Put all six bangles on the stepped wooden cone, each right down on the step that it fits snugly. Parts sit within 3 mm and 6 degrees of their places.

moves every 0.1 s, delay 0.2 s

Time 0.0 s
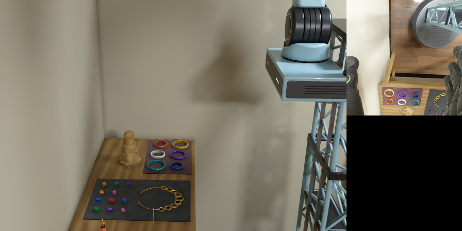C522 R637660750500600500496500400152t500408676i530590678m500590678r470590678e619480720

hold
Ri500503499r500503499
Ri500513494r500513494
Ri500520490r500520490
Ri500528482r500528482
Ri500522485r500522485
Ri500515489r500515489
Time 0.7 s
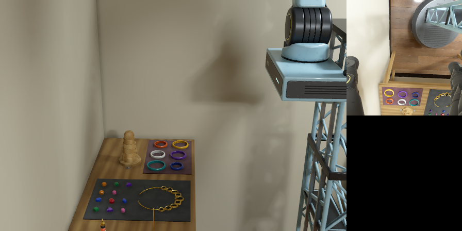C522 R637660750500600500496500400152t500408676i530609669m500590678r470609669e619480720

Ri500507494r500507494
hold
Ri500501499r500501499
R492503498500498499500t500504500m500497500
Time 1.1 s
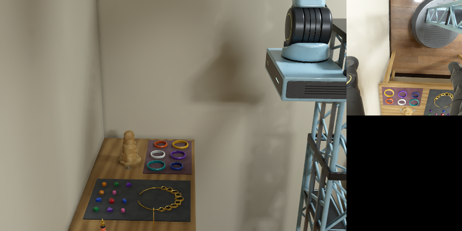C522 R637660750500600500496500400152t500407676i530622660m500590678r470622660e619480720

R479508496500494498500t500507500m500493500
R465513494500491497500t500510500m500490500
R456515493500488497500t500511500m500490500
R455515492500487496500t500510499m500490499
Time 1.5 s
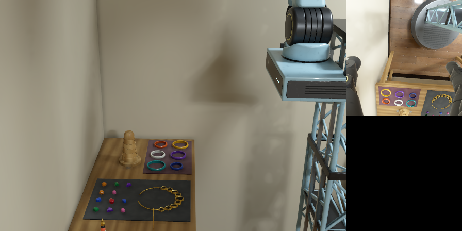C522 R629663749503600500504500400146t500414676i530622659m500583679r470622659e613482722

R459513492501486496500t500508499m500490499
R461511493501487496500t500506499m500489499
R463510493501487496500t500506500m500489500
R464510493501487496500t500507500m500494500
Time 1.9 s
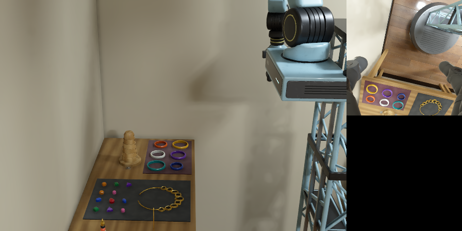C522 R612669746508600502523500403122t500425676i530622659m500570678r470622659e595486725

R464510493501486497500t500508500m500494500
R464510493502486497500t500508500m500495500
R464510493502485496500t500506500m500498500
R461511492503484496500t500506501i500500499m500485500r500500499
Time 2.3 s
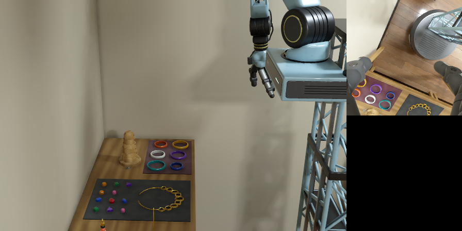C522 R596673744513599506542500409106t500432676i530622659m500562678r470622659e576490723

R458511492503483496500t500498500i500502498m500499500r500502498e451514481
R459511491503483496500t500501500e453514479
R460511492504482496500t500503499m500505500e455515476
R460512492504482496500i500505496m500503500r500505496e457515474
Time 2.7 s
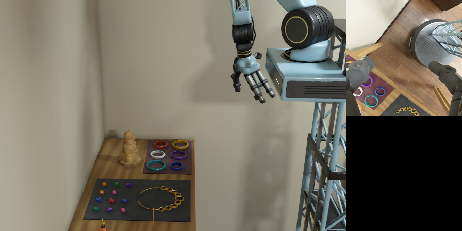C522 R579678740517598513563499422099t500434676i530621661m500557678r470621661e554496715

R460512492504482496500t500503500i500505496r500505496e459516472
R461512491504482497500i500503497r500503497e462516472
R462512492504482498500
R462512492504482498500i500501499r500501499
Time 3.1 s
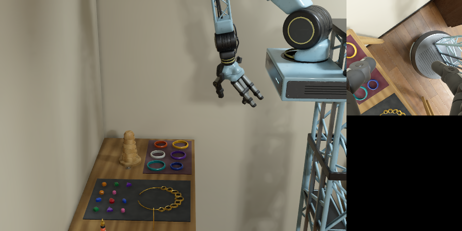C522 R562683737518596523581499442098t500438676i530624657m500559678r470624657e536503703

R463512492505482498500i500503497r500503497
R463513492505482498500
R463514492505482499500
R463515493504482499500
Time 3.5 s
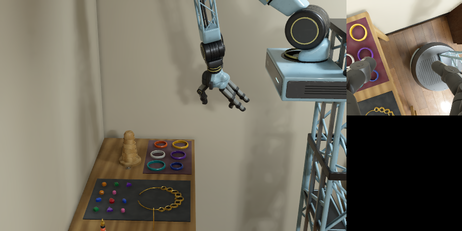C522 R546688735514593534594499465098t500438676i530623659m500559678r470623659e523510691

R463515493504481500500e479519480
R463516492505481500500e480520482
R463517492505482500500e482521486
R464519493504482500500e484522490
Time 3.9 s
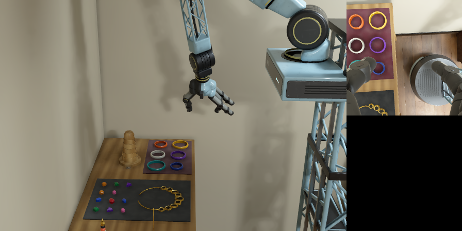C522 R530695732504591542600499492098t500438676i530622659m500559678r470622659e513519682

R463520494503481501500e485523491
R463523493503481501500e485525494
R463525492502481501500e486526498
R462527493501482501500
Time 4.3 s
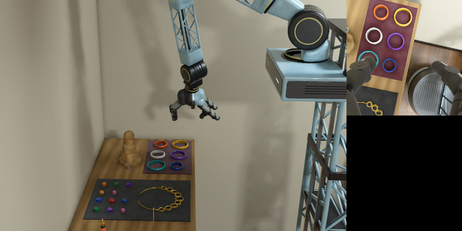C522 R514704729493588546598498520098t500438676i530622659m500559678r470622659e506529677

R462530495501482501500
R463534495500481501500
R464538494500481501500
R467540495500483501500e490539512
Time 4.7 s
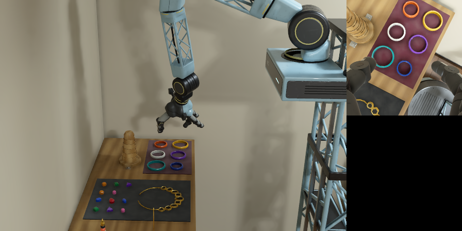C522 R497717726480588544589498545098t500438676i530622659m500559678r470622659e501542678

R470541495499485501500e491540511
R476538496499487501500e493537510
R483533498500490501500
R491521499500494500500
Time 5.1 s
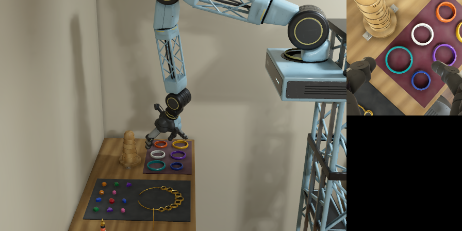C522 R484734724470588538577499564098t500438676i530622659m500559678r470622659e496558681

R497508500
hold
hold
hold
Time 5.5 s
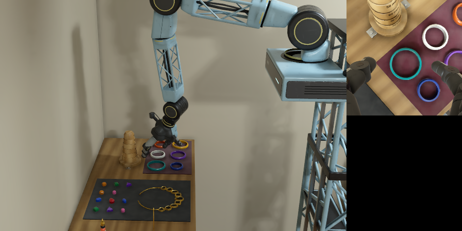C522 R481739724468588536573498568098t500438676i530622659m500559678r470622659e496564682

hold
R500507502495500496500
R500515504491500492500
R499519506488500489500
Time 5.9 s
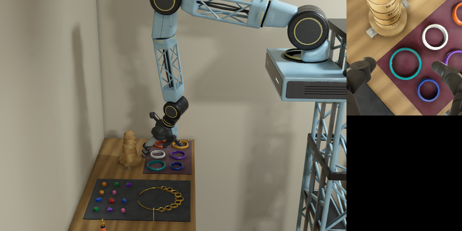C522 R482740724470589534573499568098t500438676i530622659m500559678r470622659e496564684

R499519505486500487500
R499518505485500486500
R499518505485500486500
R499519504487500488500
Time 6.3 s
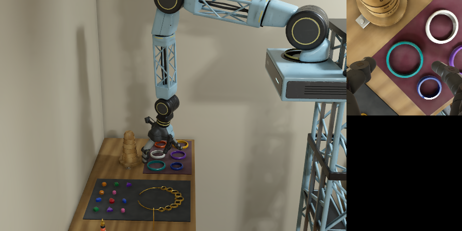C522 R482749725487598517573499568098t500438676i530622659m500559678r470622659e501566699

R499518503489500490500
R499516500493500494500
R500514501
hold
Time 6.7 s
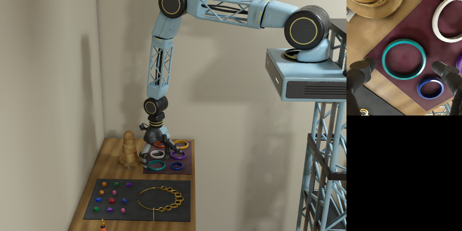C522 R481756727501600501573498568098t500438676i530622659m500559678r470622659e504575709

R500503499
Rt500504500i500502498m500496500r500502498
Rt500507500m500493500
Rt500510500m500489500
Rt500512500i500503497m500487500r500503497
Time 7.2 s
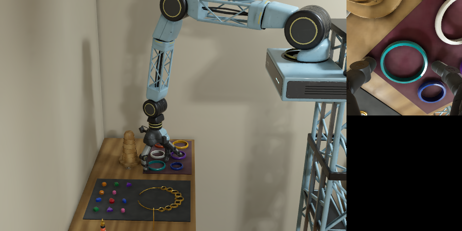C522 R482758726500600501573499568097t500439676i530622660m500559678r470622660e505576710

Rm500494501
Rt500509500m500495501
Rt500499500m500495500
Rt500501500i500501499m500490500r500501499
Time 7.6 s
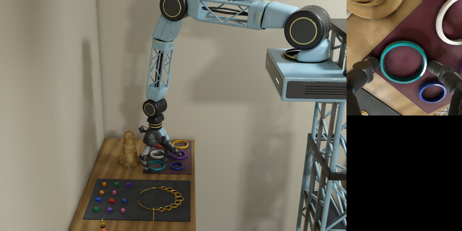C522 R481758726500600500573499568082t500445676i530621660m500551678r470621660e505576710

R501503500i500497502r500497502
Rt500503500i500495504r500495504
Rt500504500i500496503r500496503
Ri500499501r500499501
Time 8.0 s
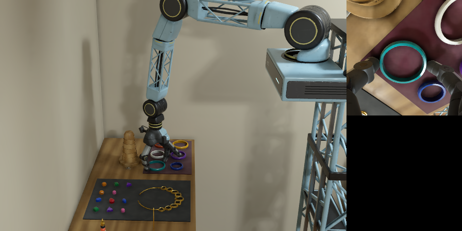C522 R482758727501600501573499568081t500444676i530617664m500549678r470617664e505576710

hold
R502499503500498500500i500501499r500501499
R505491509500495500500
R508484517500491500500t500505500
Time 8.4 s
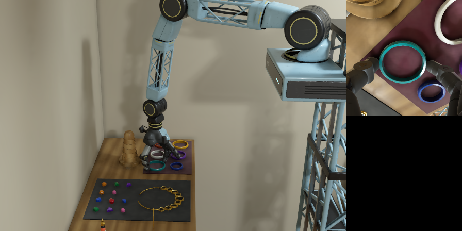C522 R482758727501600501572499569080t500445676i530613667m500548678r470613667e505576710

R512483525500487500500i500497502r500497502
R514488529500485500500
R514493531500484500500
R515498531500484500500
